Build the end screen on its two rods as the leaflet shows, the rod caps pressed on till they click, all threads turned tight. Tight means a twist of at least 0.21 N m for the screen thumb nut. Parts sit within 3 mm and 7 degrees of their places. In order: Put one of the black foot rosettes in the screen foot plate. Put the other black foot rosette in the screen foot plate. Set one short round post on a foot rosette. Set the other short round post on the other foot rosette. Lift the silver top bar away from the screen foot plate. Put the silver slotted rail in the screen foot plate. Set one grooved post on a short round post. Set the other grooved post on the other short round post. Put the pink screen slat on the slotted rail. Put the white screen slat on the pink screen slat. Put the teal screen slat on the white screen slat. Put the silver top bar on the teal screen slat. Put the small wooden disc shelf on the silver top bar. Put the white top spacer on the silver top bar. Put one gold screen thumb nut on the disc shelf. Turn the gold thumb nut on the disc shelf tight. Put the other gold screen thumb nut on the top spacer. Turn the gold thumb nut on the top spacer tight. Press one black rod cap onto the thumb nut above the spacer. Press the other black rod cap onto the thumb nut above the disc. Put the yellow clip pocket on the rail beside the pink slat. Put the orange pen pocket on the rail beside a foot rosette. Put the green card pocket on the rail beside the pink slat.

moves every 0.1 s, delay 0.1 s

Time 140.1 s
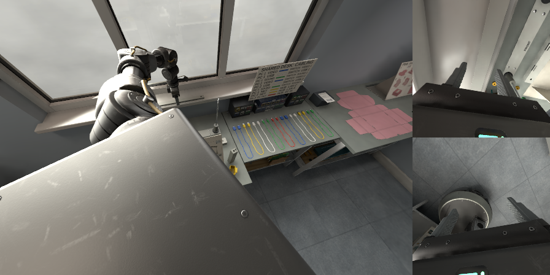C557 R555747152500600500482499402110e586622136 L448666432499600504528505404063e431574376 E555557

L509490485500485500500
L510491482500483500500
L511492481500481500500
L511494481499480500500
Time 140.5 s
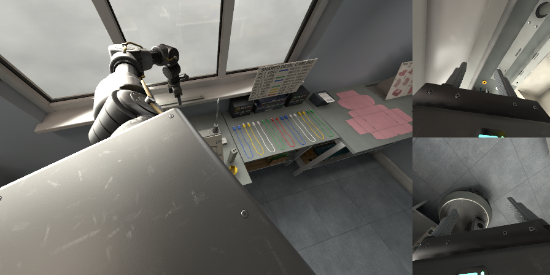C557 R555747152500600500482499402110e585622136 L451662427498600504546504411063e426571375 E555557

L512496481499480499500
L512498481499480499500
L511498481500481500500
L511499481500480500500
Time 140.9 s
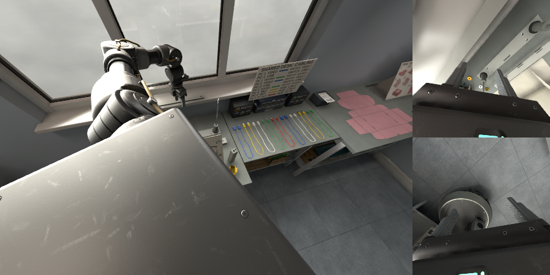C557 R555747152500600500482499402110e585622136 L456661419498600503569504428063e423568374 E555557

L510500482500480500500
L510502482499480499500
L511503483499480499500
L511504483500480500500
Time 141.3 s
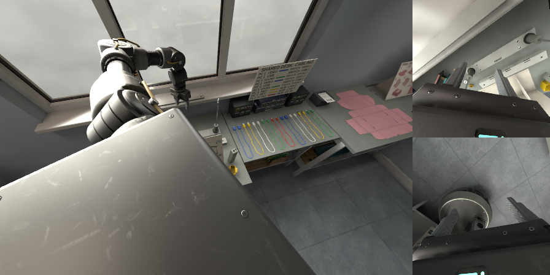C557 R555747152500600500482500402110e585622136 L461661410497600501589503454063e421567373 E555557

L510504484500481500500
L510505484500480499500
L510507484500480499500
L509508484499480500500
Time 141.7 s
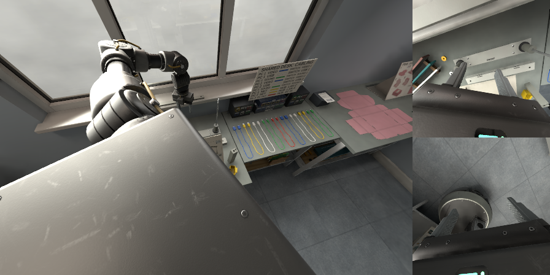C557 R555747152500600500482500402110e585622136 L465662404497600501598503478063e421568373 E555557

L509509485499480500500
L508510486500480500500
L508511486500480500500
L508511487500481500500
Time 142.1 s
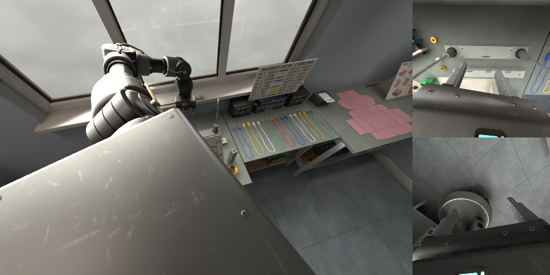C557 R555747152500600500482499402110e585622136 L469666397497600500600503508063e422571373 E555557

L508511487500481499500
L508512488500480499500
L507513488500480500500
L507513488500480500500
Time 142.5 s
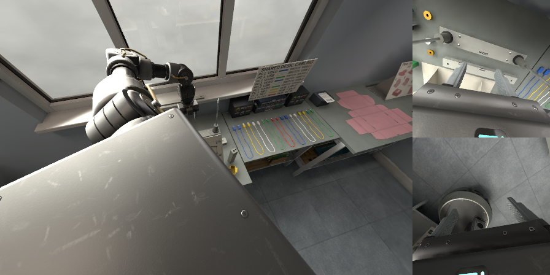C557 R555747152500600500482500402110e586622136 L472671392498600499593502536063e423574373 E555557

L507513488500480500500
L507514488500480500500
L507514489500481500500
L507514489500481500500
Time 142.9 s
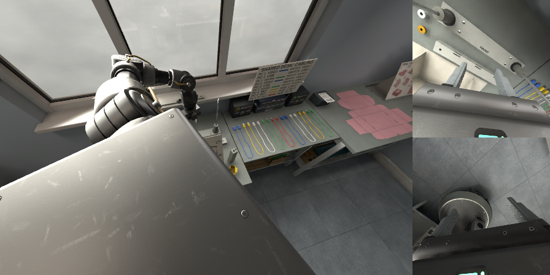C557 R555747152500600500482500402110e586622136 L475677387498600499579502562063e425579372 E555557

L506515490500480500500
L506515490501480500500
L507515489501480499500
L507516489500481499500
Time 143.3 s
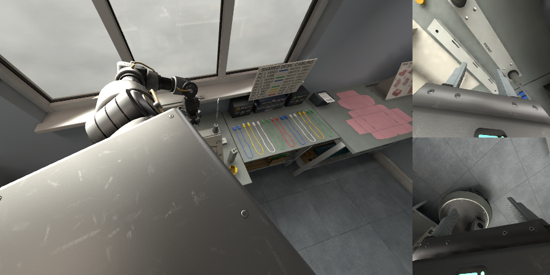C557 R555747152500600500482500402110e585622136 L477683383499600499558502582063e427585371 E555557

L507517489500481500500
L506517490500480500500
L506517490500480500500
L507517490500480500500
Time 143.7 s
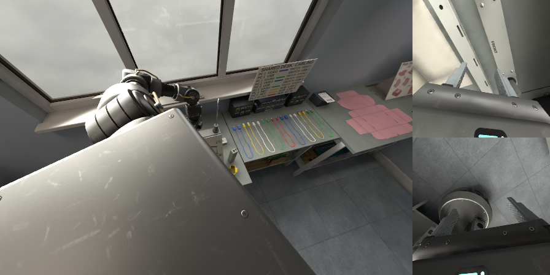C557 R555747152500600500482500402110e585622136 L480690378500600499532501595063e428591369 E555557

L507517489501481500500
L507518488501481500500
L507519487500480500500
L507519488500481500500
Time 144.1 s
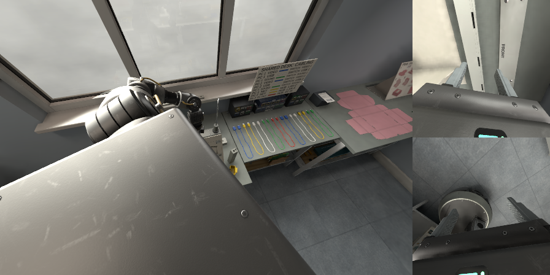C557 R555747152500600500482500402110e586622136 L483698373500600500504500600063e431598367 E555557

L506519490500483500500
L505516493500486500500
L503512496501491500500
L501507499501495500500
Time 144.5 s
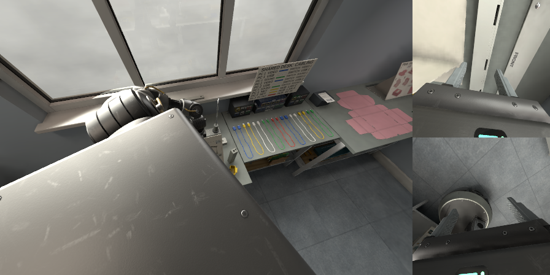C557 R555747152500600500482500402110e585622136 L486706369500600499478501598063e433605363 E555557

L499503500500498500500
hold
hold
hold
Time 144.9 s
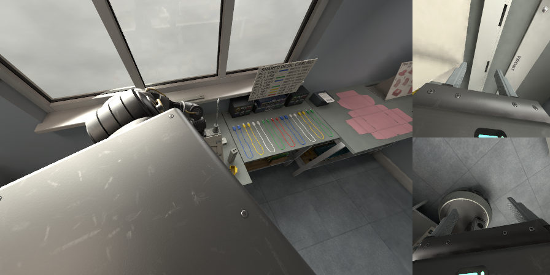C557 R555747152500600500482500402110e586622136 L486708369500600500474500596063e433606363 E555557

L500505500
L500512500
L500519500
L500522500
L500519500
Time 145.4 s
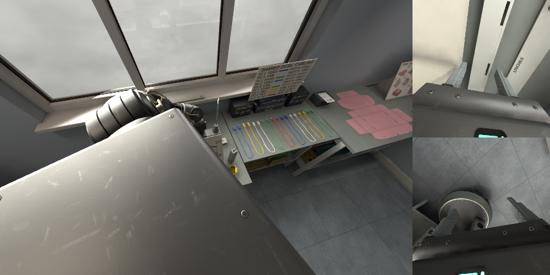C557 R555747152500600500482500402110e586622136 L486713369500600500474500596063e435610361 E555557

L500514500
hold
L500502500
hold
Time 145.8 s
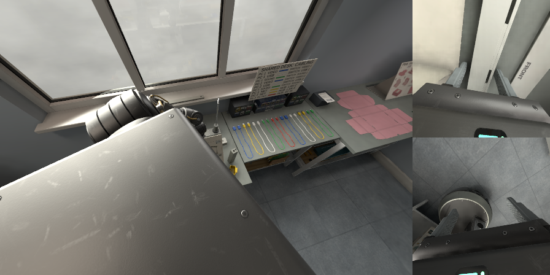C557 R555747152500600500482500402110e585622136 L486718369500600500474500597063e437612359 E555557

hold
L500500500500500500460
L500500500500500500460
L500500500500500500460
L500500500500500500460
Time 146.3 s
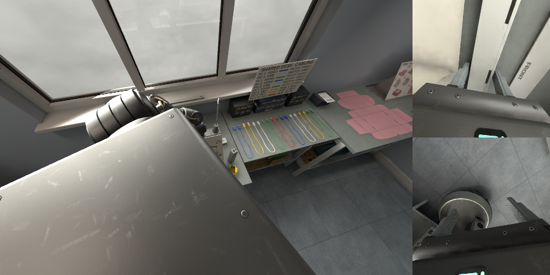C557 R555747152500600500482500402110e586622136 L486719369500600500474500597044e437612359 E555557

L500499500500500500490
L500499500500500500490
L500498500500500500490
L500492500
L501484501
L505471504
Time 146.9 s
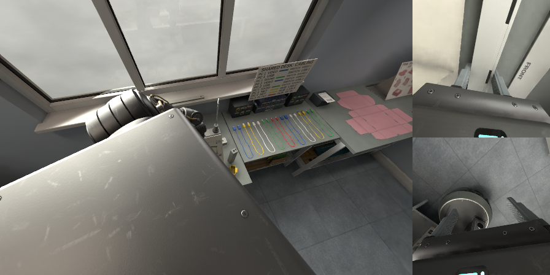C557 R555747151500600500482499402110e586622136 L486718369500600500474500597043e436612359 E555557

L509459508
L514452513
L518450517
L520449519e512477518
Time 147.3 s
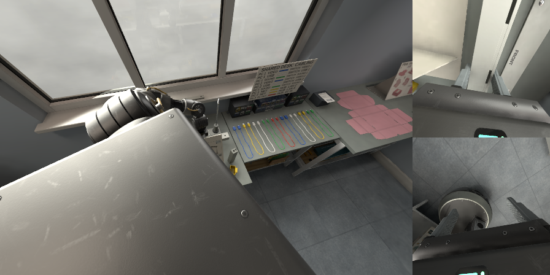C557 R555747152500600500482499402110e586622136 L489703372500600500474500597043e436605364 E555557

L518453518e513472520
L514461514500502500500e511472518
L509471510500504500500e508477514
L506477507500509500500e505481510
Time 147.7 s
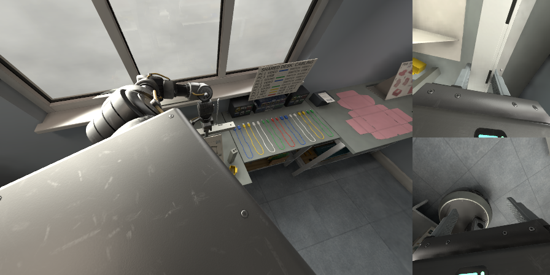C557 R555747151500600499482499402110e585622136 L496684379500600500475500597043e440595372 E555557

L506478506500515500500e505482509
L506478506500518500500e505480509
L505478506500519500500e504478509
L504478506500519499500e503477508
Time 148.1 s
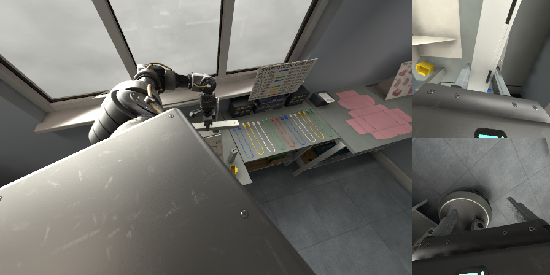C557 R555747151500600500482499402110e586622136 L499674382499600500498500600043e444584377 E555557

L504478505500519499500e502478507
L503478504500519500500e504478507
L503479504501519500500e504479506
L503479504501519500500e502480505
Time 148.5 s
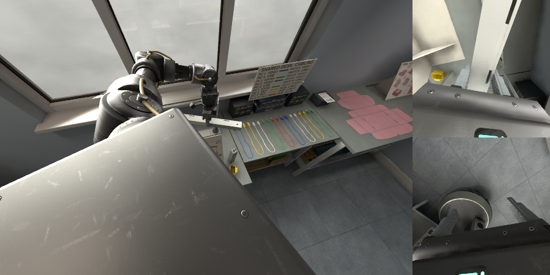C557 R555747151500600500482499402110e586622136 L501665384500600500526500596043e445575380 E555557

L502480503500519500500e503479505
L501480503500519500500e503481504
L501479503500519500500e502483503
L501480502500519500500e500484502
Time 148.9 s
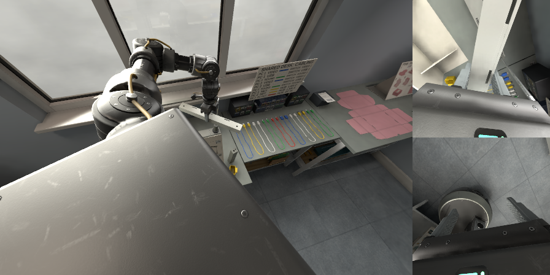C557 R555747152500600500482499402110e585622136 L501658386500600500550499587043e445569381 E555557

L501480502500519500500e500483502
L501480502500519500500e501482502
L501481502500519500500e499483501
L500481502500519500500e499483501
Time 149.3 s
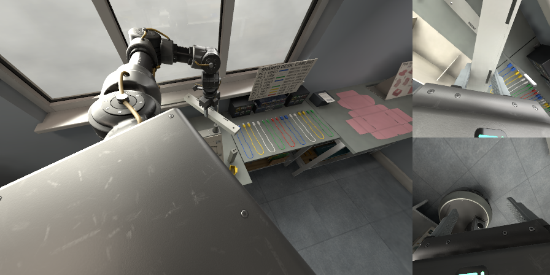C557 R555747151500600500482499402110e586622136 L502650387500600500573500569043e445562382 E555557

L500481502500519500500e500484501
L500481502500519500500e499483501
L499481501500519500500e499482499
L499481501501519500500e498482499
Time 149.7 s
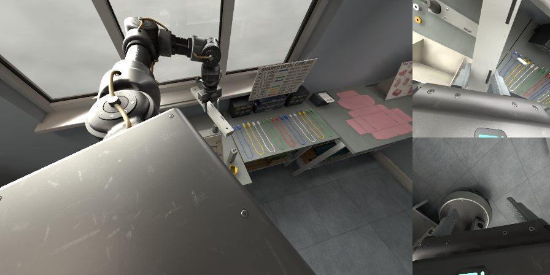C557 R555747151500600499482499402110e585622136 L502643388501600500589500545043e445555382 E555557

L499481501501519500500e498484499
L498481501500520500500e496487499
L498481501500519500500e495487499
L497482501500519500500e497488498
